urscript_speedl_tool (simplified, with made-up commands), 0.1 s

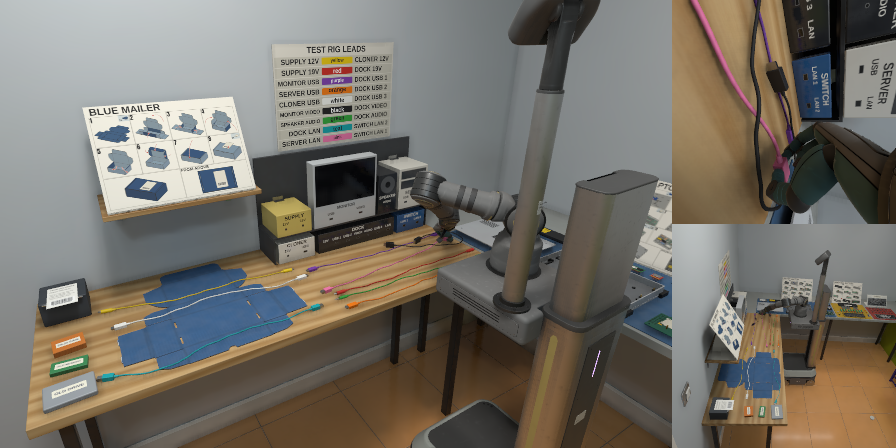R 429 737 1536, 51 82 26, -45 0 89, 4, tips 14 26 91, 15 48 92, 5 37 56. Base. Camera 753, 0 40 92, 100 1 0

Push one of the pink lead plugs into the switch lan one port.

speedl(in_tool([-0.029, -0.075, -0.092, -0.34, -0.01, -0.47]), a=5)
rq_move(255)
set_thumb([-0.008, -0.040, 0.022])
set_index([-0.012, 0.035, 0.031])
set_middle([0.000, 0.000, 0.000])
set_base([0.000, 0.000, 0.00])
